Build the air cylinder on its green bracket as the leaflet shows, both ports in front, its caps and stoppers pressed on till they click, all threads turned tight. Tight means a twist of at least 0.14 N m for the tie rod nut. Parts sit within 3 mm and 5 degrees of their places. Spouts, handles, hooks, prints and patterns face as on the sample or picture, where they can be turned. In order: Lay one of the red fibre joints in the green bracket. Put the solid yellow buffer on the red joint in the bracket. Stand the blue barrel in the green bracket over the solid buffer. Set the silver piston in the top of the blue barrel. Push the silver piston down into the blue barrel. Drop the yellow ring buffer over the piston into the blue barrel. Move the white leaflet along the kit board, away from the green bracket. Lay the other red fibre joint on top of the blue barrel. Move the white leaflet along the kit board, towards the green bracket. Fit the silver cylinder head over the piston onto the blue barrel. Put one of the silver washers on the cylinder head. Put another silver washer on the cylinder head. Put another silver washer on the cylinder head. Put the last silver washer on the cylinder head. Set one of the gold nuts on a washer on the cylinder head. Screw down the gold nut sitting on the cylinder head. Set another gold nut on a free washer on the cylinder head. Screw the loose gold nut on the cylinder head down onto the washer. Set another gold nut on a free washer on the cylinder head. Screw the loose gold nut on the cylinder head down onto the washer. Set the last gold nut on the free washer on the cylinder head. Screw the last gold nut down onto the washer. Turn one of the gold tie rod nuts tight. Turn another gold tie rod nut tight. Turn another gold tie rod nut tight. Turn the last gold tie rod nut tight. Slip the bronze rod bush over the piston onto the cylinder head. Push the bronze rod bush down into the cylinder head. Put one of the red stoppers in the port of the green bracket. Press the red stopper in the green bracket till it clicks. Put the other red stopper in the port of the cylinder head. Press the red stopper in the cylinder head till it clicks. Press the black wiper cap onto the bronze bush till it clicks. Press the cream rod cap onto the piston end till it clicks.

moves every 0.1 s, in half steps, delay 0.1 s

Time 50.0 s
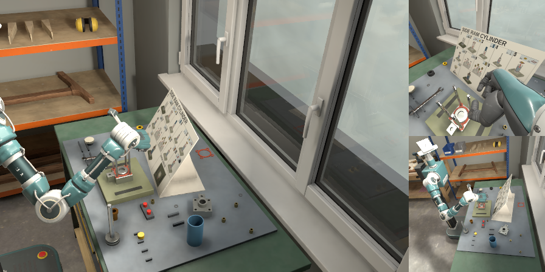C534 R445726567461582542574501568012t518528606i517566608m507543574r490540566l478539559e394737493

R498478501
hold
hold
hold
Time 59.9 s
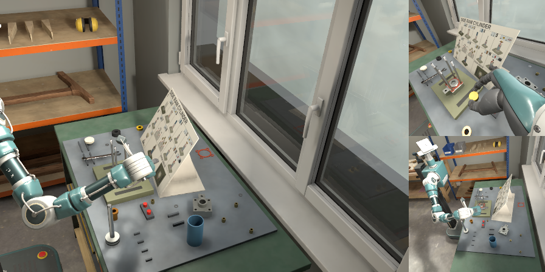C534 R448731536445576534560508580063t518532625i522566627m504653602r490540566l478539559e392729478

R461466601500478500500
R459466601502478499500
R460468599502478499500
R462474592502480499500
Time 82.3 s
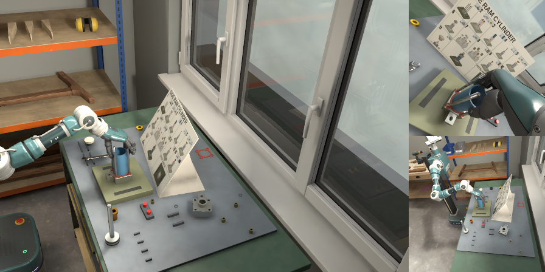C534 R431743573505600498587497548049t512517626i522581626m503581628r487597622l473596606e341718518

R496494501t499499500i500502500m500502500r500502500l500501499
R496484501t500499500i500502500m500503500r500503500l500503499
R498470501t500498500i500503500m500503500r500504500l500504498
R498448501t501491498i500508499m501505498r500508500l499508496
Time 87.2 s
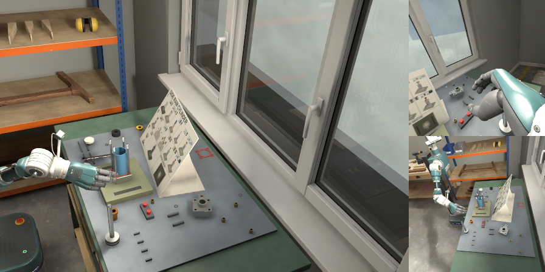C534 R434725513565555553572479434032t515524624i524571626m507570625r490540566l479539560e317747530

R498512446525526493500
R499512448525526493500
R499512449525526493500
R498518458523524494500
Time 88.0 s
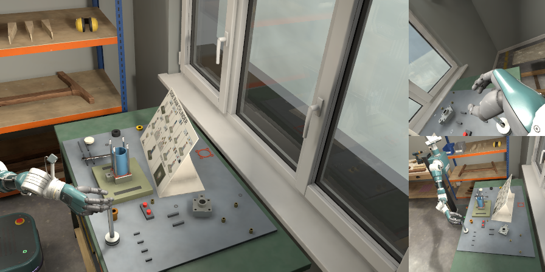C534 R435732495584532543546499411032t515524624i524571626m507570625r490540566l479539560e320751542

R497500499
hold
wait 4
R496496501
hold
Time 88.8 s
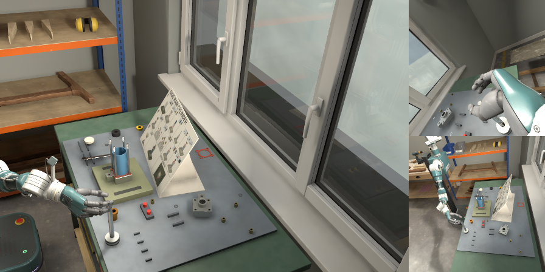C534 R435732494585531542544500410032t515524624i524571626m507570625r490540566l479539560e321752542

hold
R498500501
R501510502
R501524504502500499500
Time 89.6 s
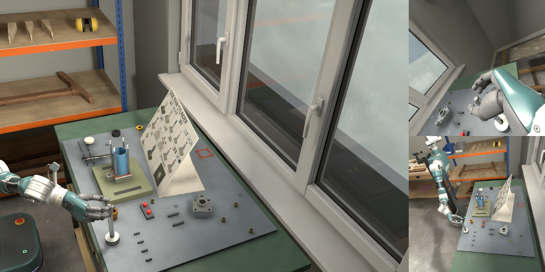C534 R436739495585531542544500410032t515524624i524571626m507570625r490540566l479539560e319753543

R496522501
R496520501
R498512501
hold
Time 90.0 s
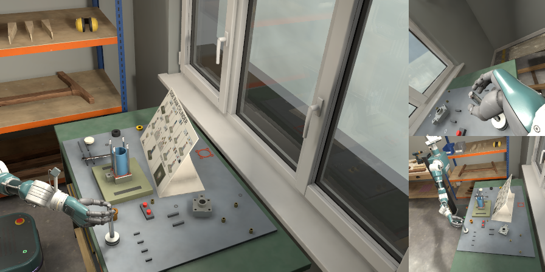C534 R435744495585531542544500410032t515524624i524571626m507570625r490540566l479539560e318753544

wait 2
Rt500506500i500493500m500495500
hold
Ri500493500m500495500
Rt500505500i500493499m500495500
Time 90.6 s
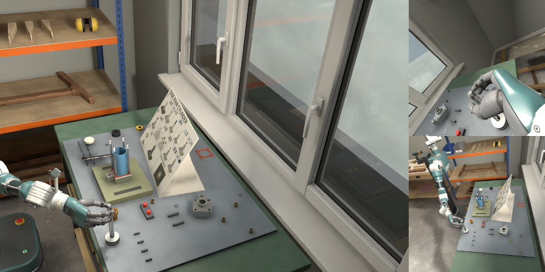C534 R436744495585531542544500410022t515529624i524565626m507566625r490540566l479539560e318753544

Ri500493500m500495500
Rt500504500i500494500m500495500
Rt500504500i499498500m500495500
Rt500500499i499500499m500494500
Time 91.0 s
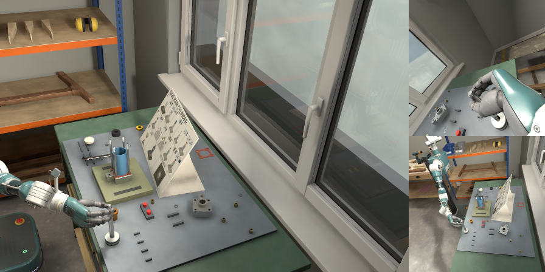C534 R436744495585531542544500410013t515532625i524558626m507561626r490540566l479539560e318753544

Rt500504499i499496499m500498499
Rt501507498i499494498r500500497l500500498
Ri500495499l501500497
Rm499498499r500500497
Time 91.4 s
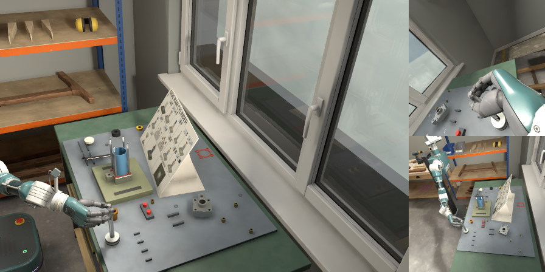C534 R436744495585531542544500410011t515532624i524557626m507560625r490540565l478539559e318753544

Rt500507498r500500497l501501498
Rr500500497l500500498
hold
Rt501512497i498493498m500494498r500501498l500501498
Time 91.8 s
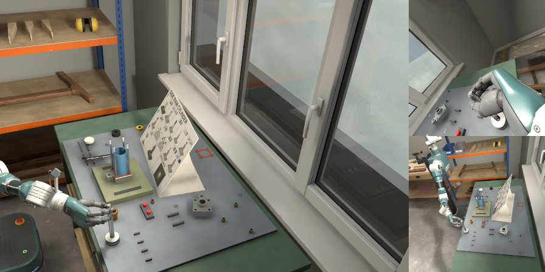C534 R436744495585531542544500410011t515533624i524557626m506560625r490540561l479540555e318753544

Rt502520493i497489496m500491495
Rt502524491i497487495m500489494r500501498l500501498
Rr500501498l500501498
Ri498487495m499489495r500501498
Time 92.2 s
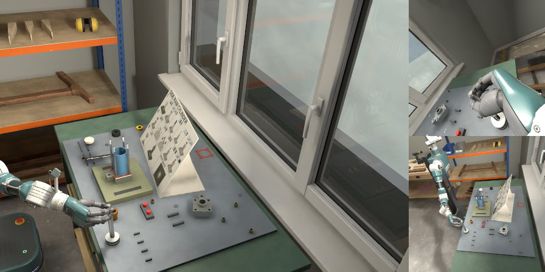C534 R436744495585531542544500410009t515534624i524556626m507559625r490542558l478541552e318753544

Rr500501498l500501498
Ri497487495
R496488501
R498474501
R497452503499496498500
R498434511499492498500
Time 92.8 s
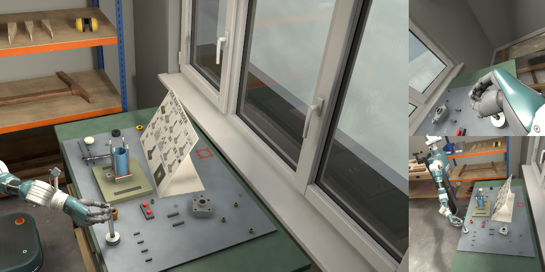C534 R436741495585531542544501410009t514534624i524556626m506559625r490542557l478542551e319753543

R495420523500482500500t504524490r499501499
R497412535500470500500
R497406541500462500500
R497406546500460500500
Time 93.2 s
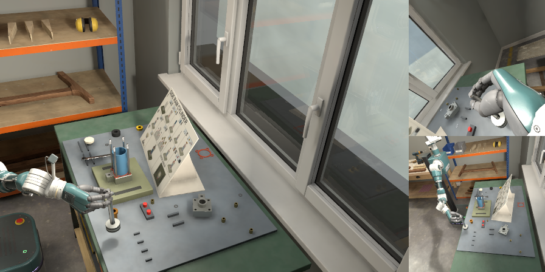C534 R436725501577531555558500419009t514534624i524556626m506559625r489543556l478542551e321747534

R496406550500460500500
R496410554502460499500
R497418558502460499500
R496426563499460498500
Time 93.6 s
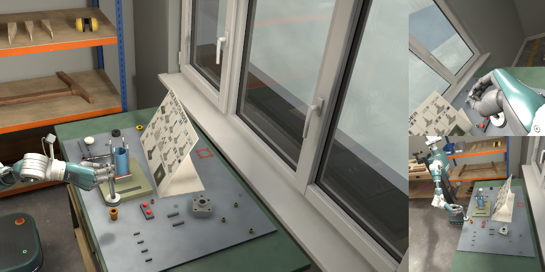C534 R435707512558531575579501438009t514534624i524556626m506559625r489543556l478542551e327738525

R497432569499460498500
R497440575500462500500
R497450584500462500500t505523491
R496460591500460500500
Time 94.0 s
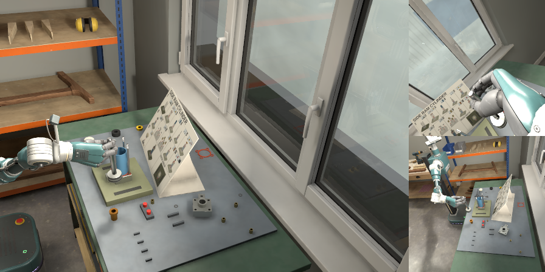C534 R434694527535531588593501463008t514534624i524556626m506559625r489543556l478542551e335729522

R495466595502460499500
R494472599502460499500
R496474603500460500500
R496476603500462500500
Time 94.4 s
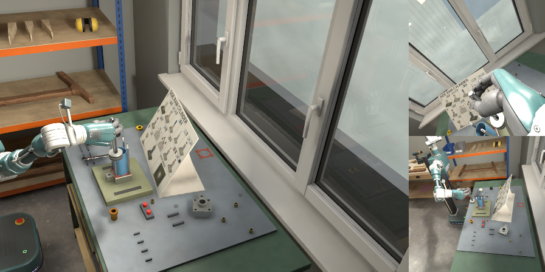C534 R433688548508530595600501491009t514534624i524556626m506559625r489543556l478542551e343724525

R494478599499464498500
R496484591499466498500
R495496572500470500500
R497510546502478499500
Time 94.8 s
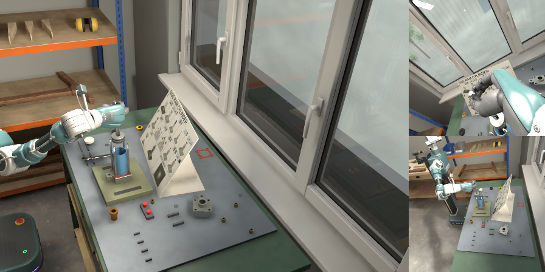C534 R432685568484531594599500517009t515534624i524556626m506559625r489543556l478542551e351719530

R497514522502488499500
hold
R494500502
hold
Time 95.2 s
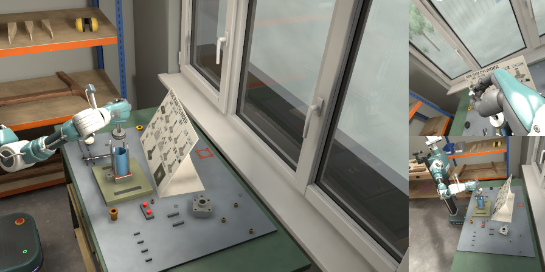C534 R432687572476530592597500525008t515534624i524556626m506559625r489543556l478542551e352720532

R496498501
hold
hold
hold
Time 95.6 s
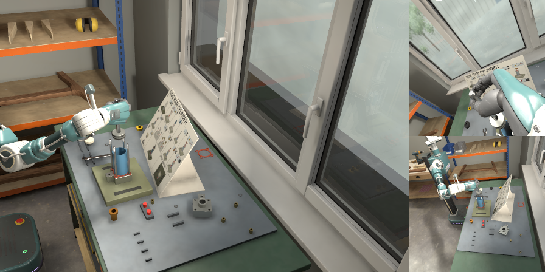C534 R432687572477530592597500524008t515534624i524556626m506559625r489543556l478542551e352720532

R496498499
hold
hold
R496496501
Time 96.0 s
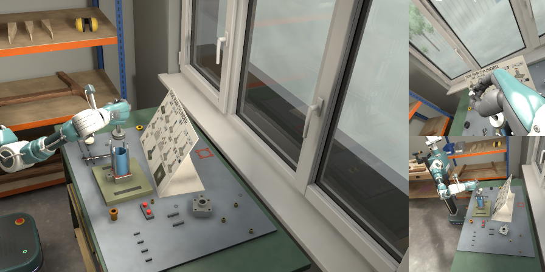C534 R432688572477530592597500524008t515534624i524556626m506559625r489543556l478542551e352720532

R496498501
R497506497
R495518491
R495528493
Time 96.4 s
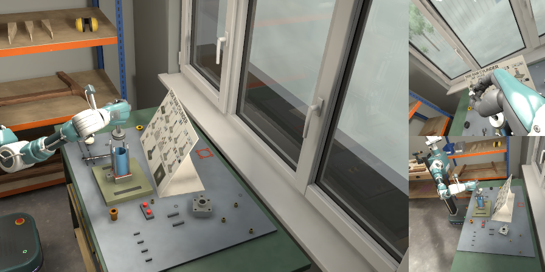C534 R432689571477530592597500524008t515534624i524556626m506559625r489543556l478542551e351721532

R495534498
R496536501
R496536501
R496534501
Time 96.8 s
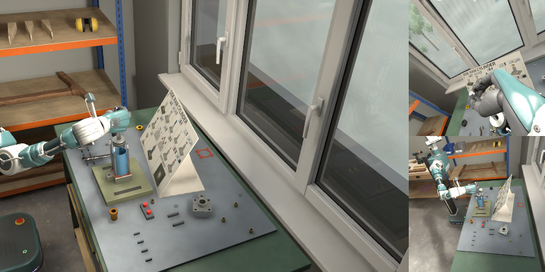C534 R432696570477530592597500524008t515534624i524556626m506559625r489543556l478542551e349725533

R496528501
R496516501
hold
hold
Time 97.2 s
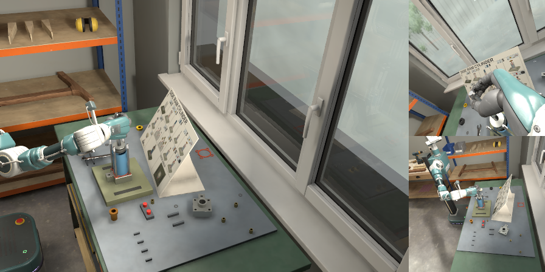C534 R432702570477530592597500524008t515534624i524556626m506559625r489543556l478542551e347727533

hold
R496496499
hold
R496496499
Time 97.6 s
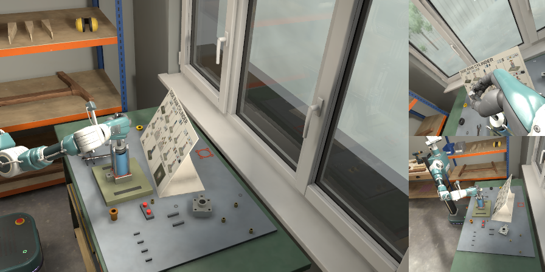C534 R432702570477530592597500524008t515534624i524556626m506559625r489543556l478542551e347727533

R496496499
hold
hold
R496498501
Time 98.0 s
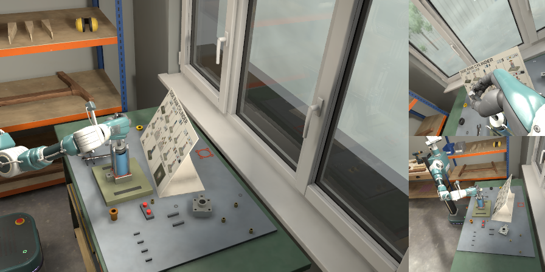C534 R432702570477530592597500524008t515534624i524556626m506559625r489543556l478542551e347727533

R497500503
hold
hold
hold
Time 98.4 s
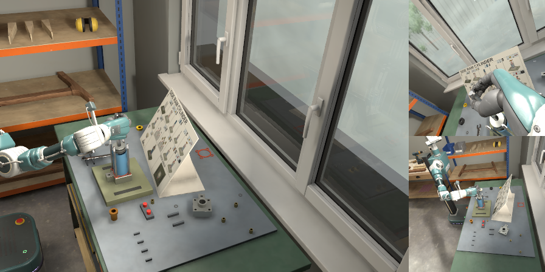C534 R432702570477530592597500524008t515534624i524556626m506559625r489543556l478542551e347727533

hold
R496498499
R496500499
R496504499
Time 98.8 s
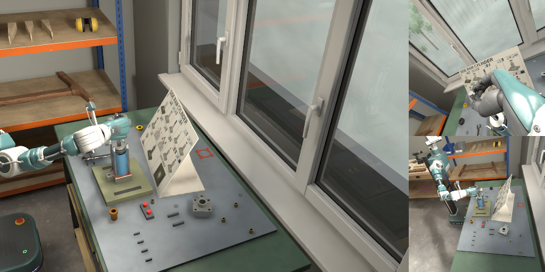C534 R432702570477530592597500524008t515534624i524556626m506559625r489543556l478542551e347727533

R496506501
R498508501
R498504501
R496502501
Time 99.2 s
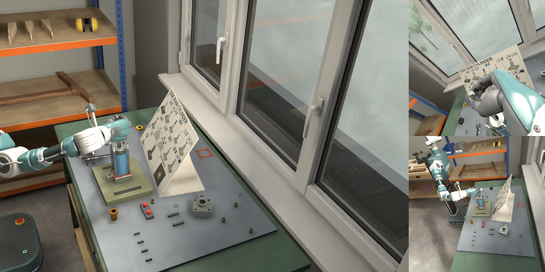C534 R432704570477530592597500524009t515534624i524556626m506559625r489543556l478542551e347727533

hold
hold
R496498501
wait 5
R497492503
R497486503
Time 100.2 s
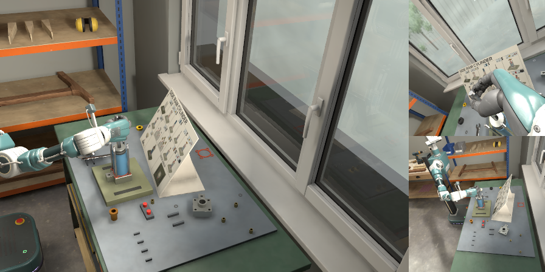C534 R432704570477530592597500524009t515534624i524556626m506559625r489543556l478542551e347727533

R497486503
R496490501
hold
Ri497486494
hold
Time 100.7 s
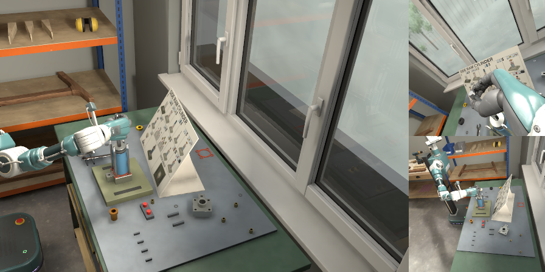C534 R432703570477531592597500524008t515534624i524556626m506559625r489543556l478542551e347727533

hold
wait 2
R494494502
hold
R496496501
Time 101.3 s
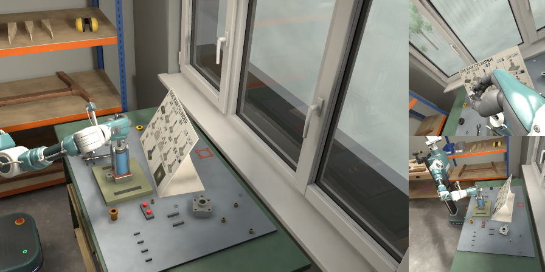C534 R432702570477530592597500524008t515534624i525556626m506559625r489543556l478542551e347727533

hold
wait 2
R496494499
R495492498
R495490498
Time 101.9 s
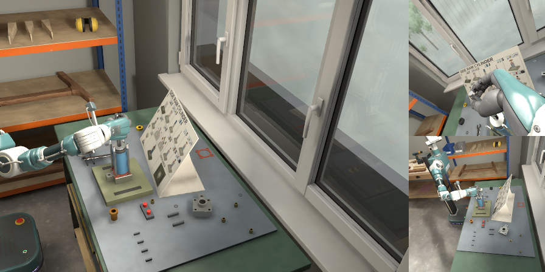C534 R432702570477530592597500524008t515534624i525555626m506559625r489543556l478542551e347727533

hold
hold
hold
hold
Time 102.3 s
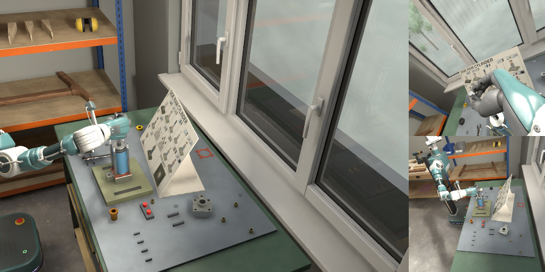C534 R432701570477530592597500524008t515534624i525555625m506559625r489543556l478542551e347727533

hold
hold
hold
hold
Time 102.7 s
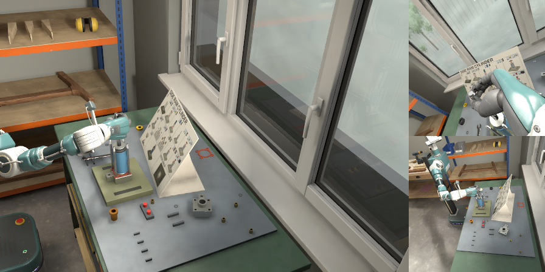C534 R432701570477530592597500524008t515534624i525555625m506559625r489543556l478542551e347727533

hold
hold
R496498501
R494498502
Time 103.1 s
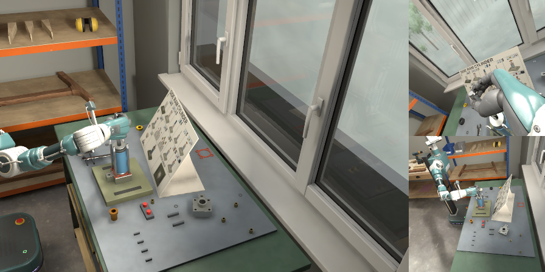C534 R432701570477530592597500524008t515534624i525555625m506559625r489543556l478542551e347727533

Rt505524491i496486494m500490496
hold
hold
hold
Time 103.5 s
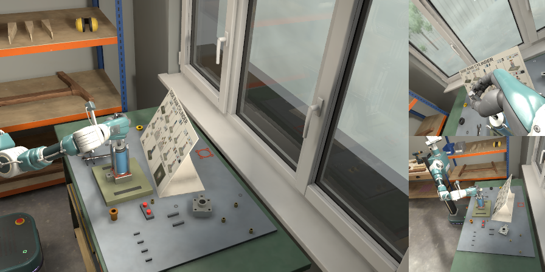C534 R432702570477530592597500524008t515534624i525555625m507559625r489543556l478542551e347727533

hold
hold
hold
R497496497
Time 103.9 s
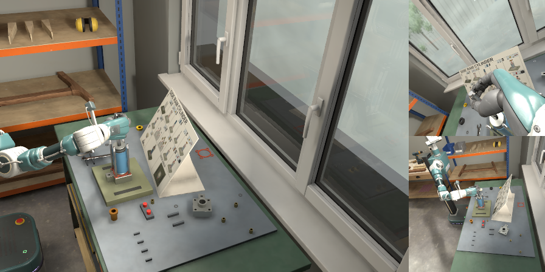C534 R432702570477530592597500524008t515534624i525555626m507559625r489543556l478542551e347727533

R496494495
hold
R496496499
hold
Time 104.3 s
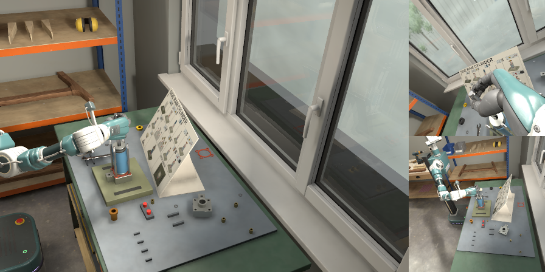C534 R432701569477530592597500524008t515534624i525556626m507559625r489543556l478542551e347726533

hold
hold
Rt506524490
hold
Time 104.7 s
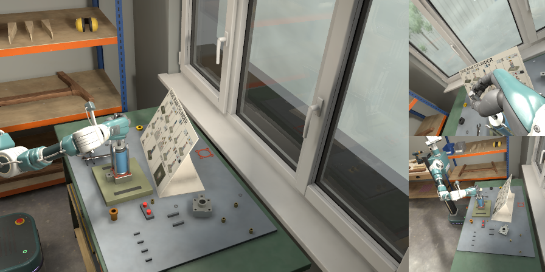C534 R432701569477530592597500524008t515534624i525555626m507559625r489543556l478542551e347727533

hold
hold
hold
hold
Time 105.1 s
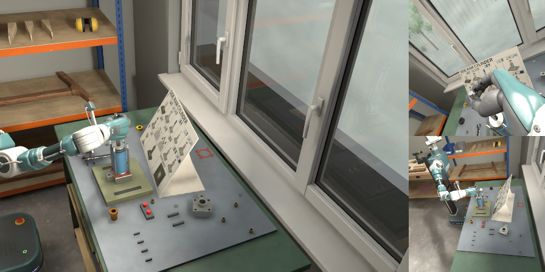C534 R432702569477530592597500524008t515534624i525556626m507559625r489543556l478542551e347727533

R497498503
hold
hold
hold
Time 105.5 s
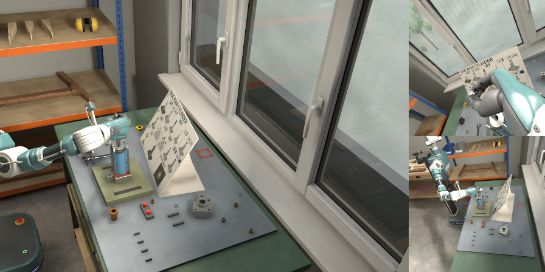C534 R432702570477530592597500524008t515534624i525556626m507559625r489543556l478542551e347727533

hold
hold
hold
hold
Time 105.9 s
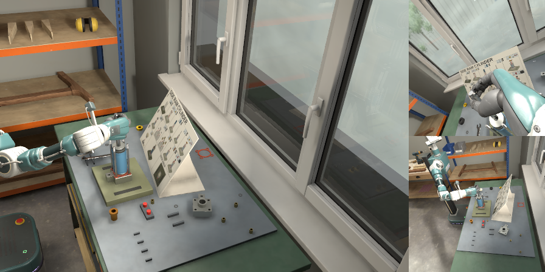C534 R432702570477530592597500524008t515534624i525556626m507559625r489543556l478542551e347727533

hold
hold
hold
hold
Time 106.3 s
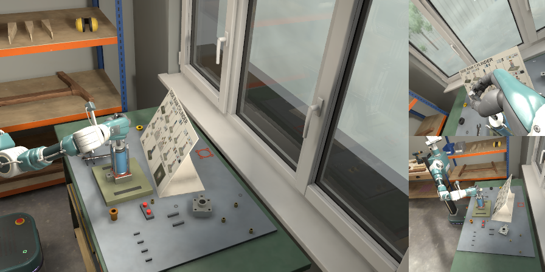C534 R432702570477530592597500524008t515534624i525556626m507559625r489543556l478542551e347727533

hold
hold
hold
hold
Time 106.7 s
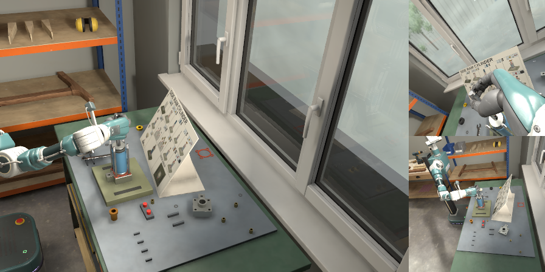C534 R432702570477530592597500524008t515534624i525556626m507559625r489543556l478542551e347727533

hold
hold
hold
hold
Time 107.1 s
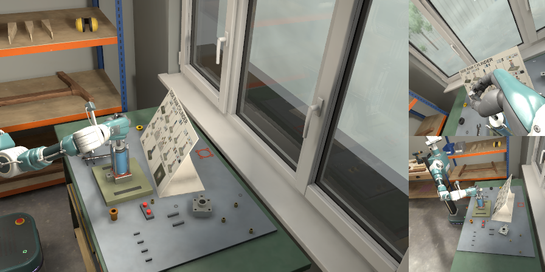C534 R432702570477530592597500524008t515534624i525556626m507559625r489543556l478542551e347727533

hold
R496498501
R498500501
R498502501
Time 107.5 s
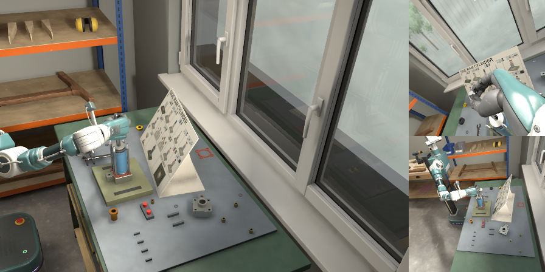C534 R432702570477530592597500524008t515534624i525556626m507559625r489543556l478542551e347727533

R497504499
R496506499
R496506501
R496502501
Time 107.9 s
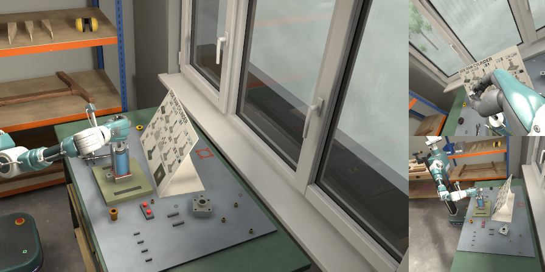C534 R432704569477530592597500524008t515534624i525556626m507559625r489543556l478542551e347727533

hold
hold
R496498506496500501500t506524491m498489495
R495498510494500500500
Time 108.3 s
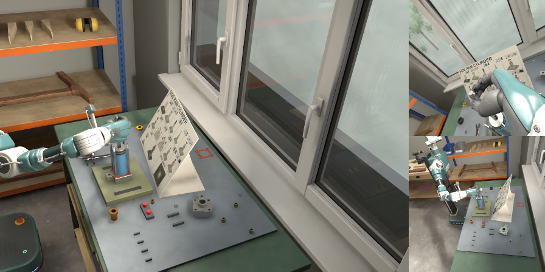C534 R432704570477531592597501524008t516534624i525556626m507559625r489543556l478542551e347727533

R496498514493500498500
R496498514493500498500
R496498512494500500500
R495498510494500500500t500515494i497491497m500497499
